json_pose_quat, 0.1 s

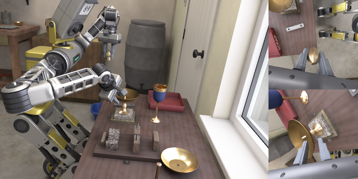R 359 -212 134, 29 62 -73, -30 -66 -69, 26. L 275 38 262, 0 1 -100, -94 33 1, 28. Base. Camera 430 -1142 550, 0 93 -37, 100 4 9
{"right": {"position": [0.359, -0.212, 0.134], "rotation": [0.361, -0.907, 0.200, -0.082], "gripper": 0.026}, "left": {"position": [0.275, 0.038, 0.262], "rotation": [0.003, -0.579, 0.815, 0.006], "gripper": 0.028}, "base": [0.000, 0.000, 0.000]}

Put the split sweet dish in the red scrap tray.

{"right": {"position": [0.362, -0.208, 0.129], "rotation": [0.361, -0.907, 0.200, -0.081]}, "left": {"position": [0.275, 0.037, 0.263], "gripper": 0.000}}
